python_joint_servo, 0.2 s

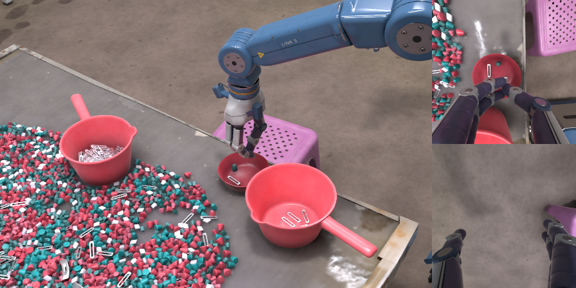R joints 116 0 62 0 -53 -90, 658 -225 22, 0 0 -100, 0 100 0, 126, tips 0 -75 146, 12 74 147, -12 74 147. L joints 117 21 51 -10 -64 67, 655 418 77, 0 0 -100, -16 -99 0, 0, tips 0 5 144, 12 -5 146, -12 -5 145. Torso joints 209. Camera 89 1127 891, 51 -55 -66, -78 -62 -8
right.servo_j([2.016, 0.000, 1.080, 0.000, -0.920, -1.570])
right.gripper.move(0.126)
right.move_thumb(0.000, -0.075, 0.146)
right.move_index(0.012, 0.074, 0.147)
right.move_middle(-0.012, 0.074, 0.147)
left.servo_j([2.039, 0.360, 0.884, -0.172, -1.120, 1.164])
left.gripper.move(0.000)
left.move_thumb(0.000, 0.005, 0.144)
left.move_index(0.012, -0.005, 0.146)
left.move_middle(-0.012, -0.005, 0.145)
torso.move(0.209)

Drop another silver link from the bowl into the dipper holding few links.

right.servo_j([2.017, 0.000, 1.081, 0.000, -0.919, -1.571])
left.servo_j([2.055, 0.364, 0.901, -0.180, -1.120, 1.121])
left.move_thumb(0.000, -0.019, 0.129)
left.move_index(0.012, 0.015, 0.135)
left.move_middle(-0.012, 0.014, 0.135)
